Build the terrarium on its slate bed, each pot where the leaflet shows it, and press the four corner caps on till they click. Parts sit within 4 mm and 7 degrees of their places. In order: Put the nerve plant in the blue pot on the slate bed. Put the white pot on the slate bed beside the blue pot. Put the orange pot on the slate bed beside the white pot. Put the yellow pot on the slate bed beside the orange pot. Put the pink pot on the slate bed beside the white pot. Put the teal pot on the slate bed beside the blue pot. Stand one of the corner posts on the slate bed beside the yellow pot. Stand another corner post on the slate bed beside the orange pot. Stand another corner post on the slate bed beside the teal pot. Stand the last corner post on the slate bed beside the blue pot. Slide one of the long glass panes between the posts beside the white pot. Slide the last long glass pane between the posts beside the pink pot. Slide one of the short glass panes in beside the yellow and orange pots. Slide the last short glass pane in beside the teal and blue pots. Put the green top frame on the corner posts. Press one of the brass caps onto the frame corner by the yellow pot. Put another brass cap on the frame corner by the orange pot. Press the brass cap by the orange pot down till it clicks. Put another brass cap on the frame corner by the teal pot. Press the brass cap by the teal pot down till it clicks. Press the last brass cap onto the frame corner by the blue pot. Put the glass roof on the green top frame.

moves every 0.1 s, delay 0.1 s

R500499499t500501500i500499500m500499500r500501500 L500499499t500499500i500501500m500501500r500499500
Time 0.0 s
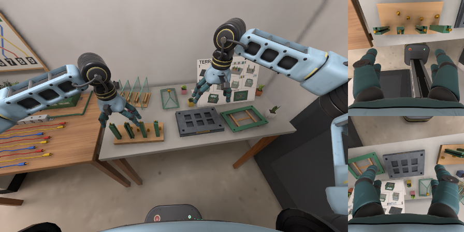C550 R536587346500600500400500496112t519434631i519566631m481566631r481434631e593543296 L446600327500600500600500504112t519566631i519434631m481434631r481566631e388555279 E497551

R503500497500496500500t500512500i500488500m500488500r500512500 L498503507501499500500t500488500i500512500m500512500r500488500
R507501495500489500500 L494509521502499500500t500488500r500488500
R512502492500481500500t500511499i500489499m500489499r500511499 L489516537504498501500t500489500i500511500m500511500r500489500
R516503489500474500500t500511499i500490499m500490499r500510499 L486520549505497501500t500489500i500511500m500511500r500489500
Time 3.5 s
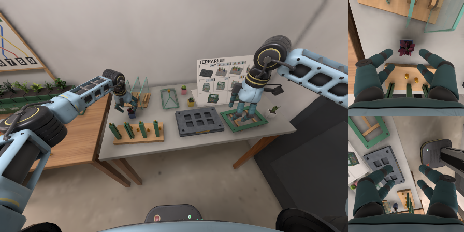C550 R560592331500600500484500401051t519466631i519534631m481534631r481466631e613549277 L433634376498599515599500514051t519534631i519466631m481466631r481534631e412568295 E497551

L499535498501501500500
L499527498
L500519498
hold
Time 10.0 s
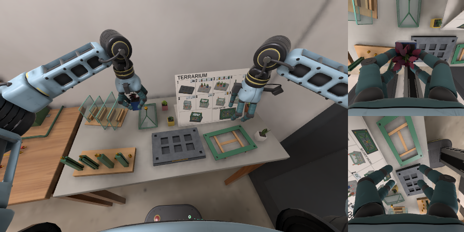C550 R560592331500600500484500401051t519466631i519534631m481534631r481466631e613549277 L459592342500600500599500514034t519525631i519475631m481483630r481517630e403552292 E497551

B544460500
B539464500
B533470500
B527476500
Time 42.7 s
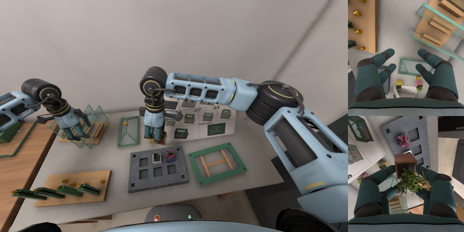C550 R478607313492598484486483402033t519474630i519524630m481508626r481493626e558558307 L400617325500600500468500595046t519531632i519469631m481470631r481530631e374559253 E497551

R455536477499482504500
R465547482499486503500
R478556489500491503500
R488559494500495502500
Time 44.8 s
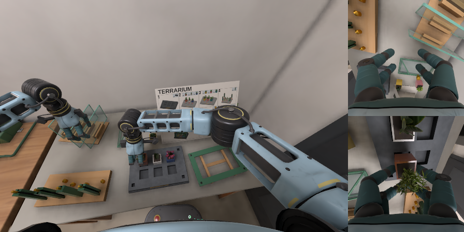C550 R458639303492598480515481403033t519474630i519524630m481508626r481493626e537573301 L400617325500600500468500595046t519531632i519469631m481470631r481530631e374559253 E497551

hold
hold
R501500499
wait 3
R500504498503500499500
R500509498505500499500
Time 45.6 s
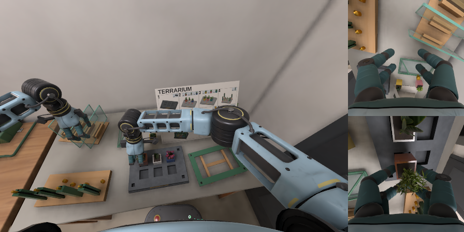C550 R458640303492598480515481403033t519474630i519524630m481508626r481493626e537573301 L400617325500600500468500595046t519531632i519469631m481470631r481530631e374559253 E497551

R500513498
R501514498
R501513499
R501511499
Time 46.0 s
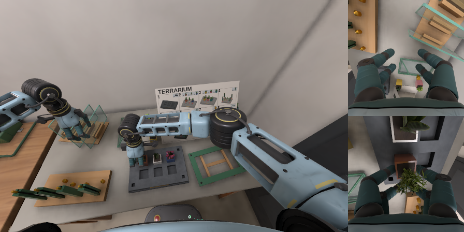C550 R458644303494598484515485402033t519474630i519524630m481508626r481493626e536574300 L400617325500600500468500595046t519531632i519469631m481470631r481530631e374559253 E497551

R501506499
R501503499
hold
hold
Rt500508498i500486496
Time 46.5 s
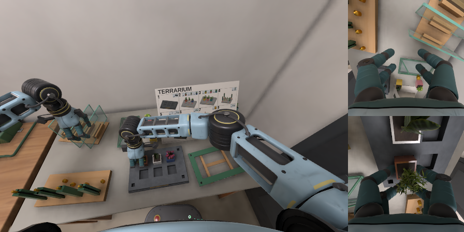C550 R458646303493598484515485402033t519474630i519524630m481508626r481493626e535575299 L400617325500600500468500595046t519531632i519469631m481470631r481530631e374559253 E497551

Rt500503500i500495499m500500499
Rt500499500i500501500m500501500r500499500
Rt500497500i500503500m500503500r500497500
Rt500495500i500505500m500505501r500494501
Rt500493500i500506500m500516503r500484503
Rt500497500i500503500m500517504r500482504
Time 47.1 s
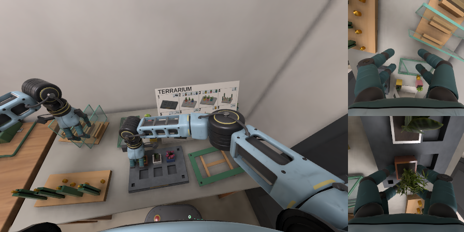C550 R458647303494598484515485402040t519471630i519527631m481511626r481490626e535575299 L400617325500600500468500595046t519531632i519469631m481470631r481530631e374559253 E497551

Rt500501501m500515504r500485504
R501497499m500509502r500491503
R501487499m500505501r500495501
R501475499r500497500
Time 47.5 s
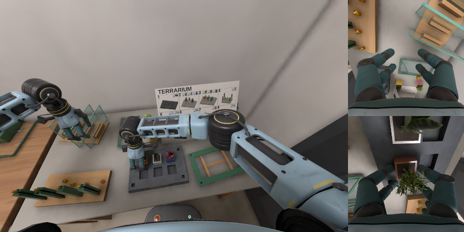C550 R458647303493598484515485402045t519469631i519530631m481528631r481473631e536575299 L400617325500600500468500595046t519531632i519469631m481470631r481530631e374559253 E497551

R501465499r500498500
R502461499m500501500
R502459501501500500500
R503460506502500500500
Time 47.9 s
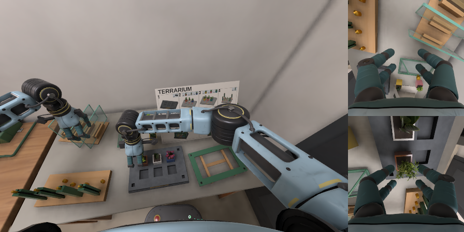C550 R458636303493598484515485402044t519470631i519530631m481530631r481470631e537570301 L400617325500600500468500595046t519531632i519469631m481470631r481530631e374559253 E497551

R507468522507500501500
R511478540512500502500
R514490552516499504500
R516500557517499504500
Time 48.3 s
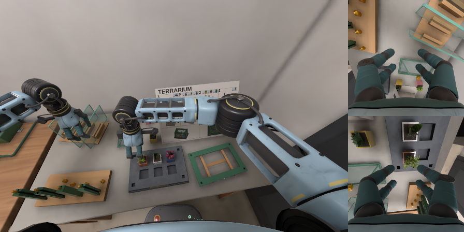C550 R460625310492599491515493401044t519470631i519530631m481530631r481470631e540564304 L400617325500600500468500595046t519531632i519469631m481470631r481530631e374559253 E497551

R516510555517499504500
R514518551516499503500
R510523536512499502500
R506524520508499501500
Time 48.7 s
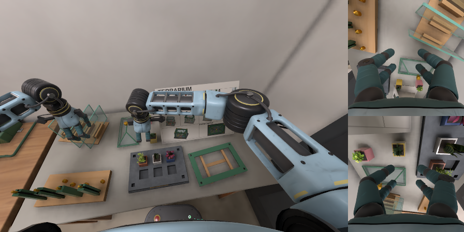C550 R464626328488599508516510402044t519470631i519530631m481530631r481470631e545562305 L400617325500600500468500595046t519531632i519469631m481470631r481530631e374559253 E497551

R504518507504500501500
R502510501
hold
R501501499
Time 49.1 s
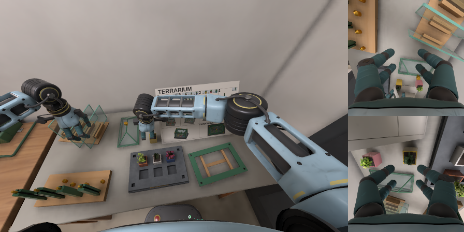C550 R466634336487598517516519403044t519470631i519530631m481530631r481470631e546565305 L400617325500600500468500595046t519531632i519469631m481470631r481530631e374559253 E497551

R501501499
hold
hold
hold
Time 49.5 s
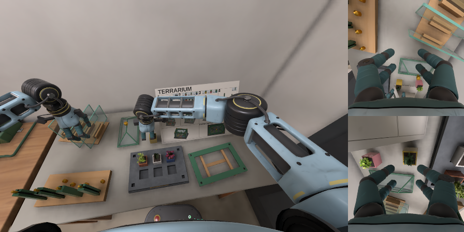C550 R466634336486598517516519403044t519470631i519530631m481530631r481470631e546565305 L400617325500600500468500595046t519531632i519469631m481470631r481530631e374559253 E497551

R501511498t500496500i500504501m500504500r500496500
R501522498
R501532498
R501533499
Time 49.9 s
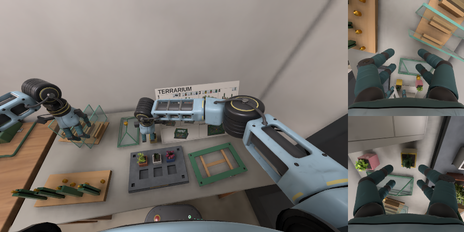C550 R466639336486598517516519403050t519467631i519533631m481533631r481467631e545567304 L400617325500600500468500595046t519531632i519469631m481470631r481530631e374559253 E497551

R502528499
R501520499
R501510499
R501504499
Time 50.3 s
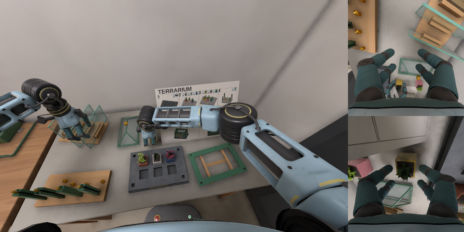C550 R466648336486598517516519403051t519466631i519534631m481534631r481466631e543572303 L400617325500600500468500595046t519531632i519469631m481470631r481530631e374559253 E497551

hold
hold
hold
Rt500512500i500488500m500488500r500512500
Rt500508499i500488498m500488499r500512499
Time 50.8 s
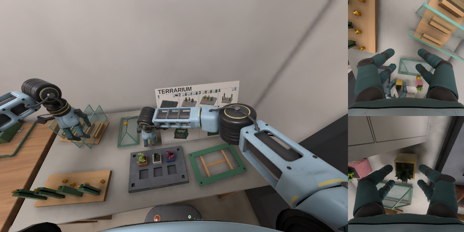C550 R466649336486598517516519403051t519466631i519533632m481534631r481467631e543573302 L400617325500600500468500595046t519531632i519469631m481470631r481530631e374559253 E497551

Rt500503500i500496500m500497500r500503500
Rt500502500i500497500m500497500r500503500
Rt500515496i500480494m500481494r500518494
Rt500526490i500463483m500465484r500535484
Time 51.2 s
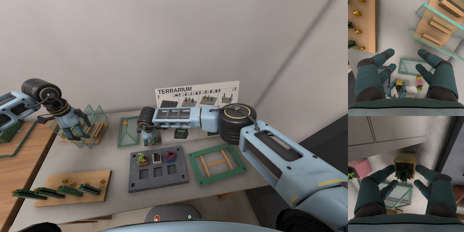C550 R466649336486598517516519403036t519473631i519526631m481525631r481476631e543573302 L400617325500600500468500595046t519531632i519469631m481470631r481530631e374559253 E497551

Rt500529486i500457475m500462478r500538478
Rt500523491i500463481m500482490r500518490
R501499499t500517494i500469486m500493497r500507497
R501498499t500513497i500474490m500498500r500502500
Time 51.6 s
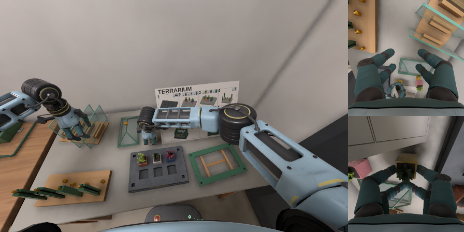C550 R466649336486598517516519403032t519477630i519525631m481505624r481495624e543573302 L400617325500600500468500595046t519531632i519469631m481470631r481530631e374559253 E497551

R501490499t500511498i500478492m500501501r500499501
R501479499t500510498i500480493m500502501r500498501
R501464498500499500500t500509498i500483495m500504502r500496502
R501451496500497499500t500507498i500486496m500506502r500494502
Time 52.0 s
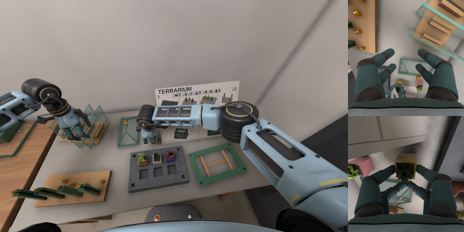C550 R466645336486598517516519403033t519476631i519525631m481508626r481492626e544571303 L400617325500600500468500595046t519531632i519469631m481470631r481530631e374559253 E497551

R502443490500492499500i500487496m500506502r500494502
R501441482499485498500t500506499i500488497m500505502r500495502
R501447474499477497500t500508498i500486495m500501500r500499500
R501458468498472496500t500510497i500482494m500496498r500504498
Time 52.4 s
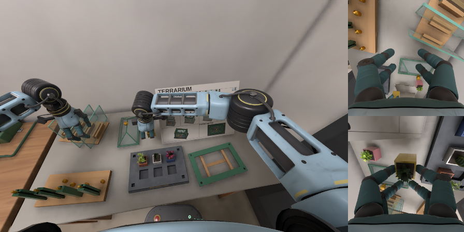C550 R466626332486598515527519406034t519475631i519525631m481514628r481486628e548563305 L400617325500600500468500595046t519531632i519469631m481470631r481530631e374559253 E497551

R501469465498469496500
R501478464498468497500t500511497i500481494m500495498r500505498
R501484463498467498500i500480493
R501488463498467499500
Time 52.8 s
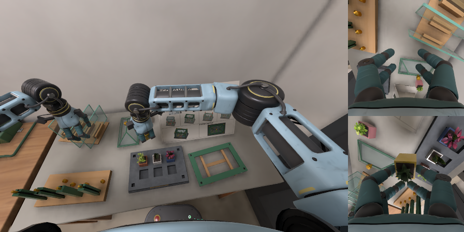C550 R466615320485599509560516421033t519475630i519525631m481509626r481491626e550557307 L400617325500600500468500595046t519531632i519469631m481470631r481530631e374559253 E497551

R501491463498467499500i500482494m500500501r500500501
R502493463498467499500
R502495463498467500500t500509498i500484495m500503501r500497501
R501497464498468501500
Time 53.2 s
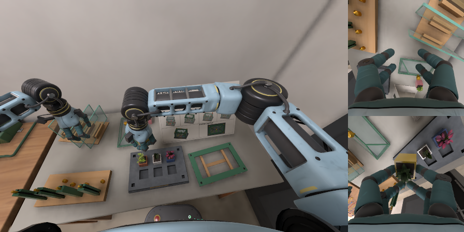C550 R466612307484599501586514451033t519475630i519525631m481509627r481491627e551556307 L400617325500600500468500595046t519531632i519469631m481470631r481530631e374559253 E497551

R501501464498468502500t500508498i500485496m500503501r500497501
R501507464499468503500i500486496
R501518465499469503500t500509498i500484495
R501531467499471503500i500483495m500499500r500501500
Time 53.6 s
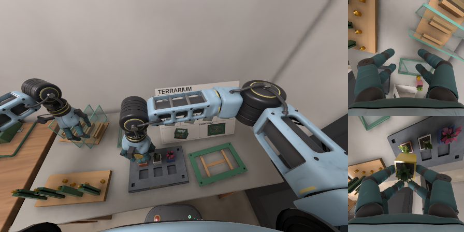C550 R466614295483598493598516487033t519475631i519525631m481512628r481489627e551557307 L400617325500600500468500595046t519531632i519469631m481470631r481530631e374559253 E497551

R501544473499476503500m500499499r500501499
R501553482499484502500
R502552490i500484495
R502543496
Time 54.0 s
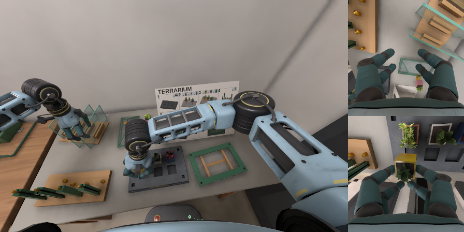C550 R465629287483598487597518513033t519475631i519525631m481511627r481489627e550564306 L400617325500600500468500595046t519531632i519469631m481470631r481530631e374559253 E497551

R502529498500500501500i500483494
R501515499t500510497i500482494m500499500r500501500
R501506499
Rt500511497i500482494
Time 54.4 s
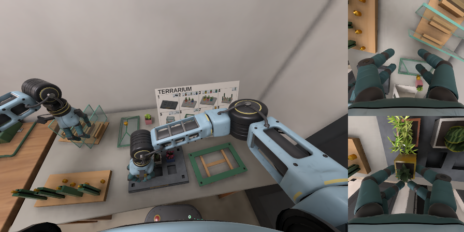C550 R466639286483598487597519514033t519475631i519524631m481510627r481490627e549570304 L400617325500600500468500595046t519531632i519469631m481470631r481530631e374559253 E497551

hold
R501500500t500510498
Ri500483495m500501500r500499500
hold
R501500499t500509498i500484495
Rm500501501r500499501
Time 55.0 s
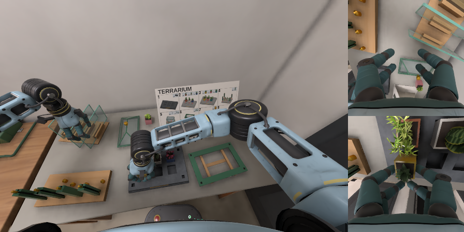C550 R466640286483598487597519514033t519475631i519524631m481510627r481490627e549571304 L400617325500600500468500595046t519531632i519469631m481470631r481530631e374559253 E497551

hold
Rt500510498i500483495
R501501499501500499500
R501506499502499498500t500509498i500484495
R501510498502499497500i500485496m500501500r500499500
R501513498t500508498i500486496m500502500r500498500
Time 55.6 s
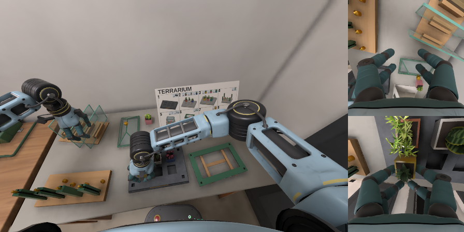C550 R466641286484598488597517515033t519475631i519525631m481511628r481489628e549571304 L400617325500600500468500595046t519531632i519469631m481470631r481530631e374559253 E497551

R501513498i500487496
R501512499
R502509499t500509498i500484495m500499500r500501500
Rt500510497i500483494m500497499r500503499
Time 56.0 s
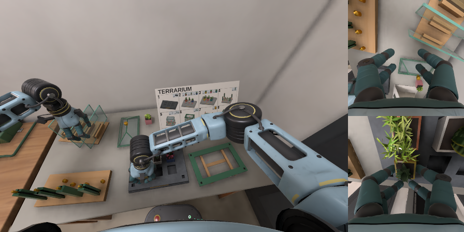C550 R466646286486598488598516515034t519475631i519525631m481513628r481487628e547573303 L400617325500600500468500595046t519531632i519469631m481470631r481530631e374559253 E497551

Ri500482494
Ri500483495
hold
hold
Rt500505499i500491498 L512500508501492499500t500503499i500497499m500496500r500504500e504501512
